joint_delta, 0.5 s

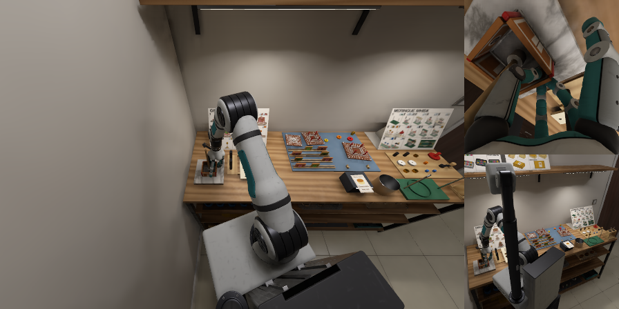R joints -3 50 97 8 38 107, 590 54 921, -8 8 -99, -35 -93 -5, 10, tips 0 -13 146, 89 -29 145, 7 10 146, -8 10 147, -90 -29 145. Torso joints 821. Base. Camera 14 161 1761, 58 -22 -78, -35 -94 0

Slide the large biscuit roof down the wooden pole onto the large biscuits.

R500500500500500500510t500495501i521493486m503504500r497504500l479494486 B500500500
